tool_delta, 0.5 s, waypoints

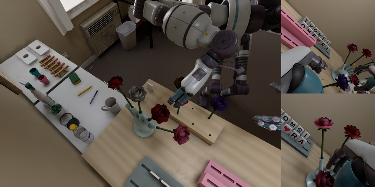R 112 579 334, -31 95 5, -69 -19 -70, 76, tips 21 10 153, 30 105 154, 5 106 154. L 417 558 277, -79 15 60, 52 -34 78, 119, tips 21 14 152, 30 -130 154, 6 -130 154. Base. Camera 807, -9 84 53, 99 11 0

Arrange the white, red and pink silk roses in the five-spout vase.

R502499508500500500481t500510500i500490500m500491500 L500500500t500500500i500500500m500500500
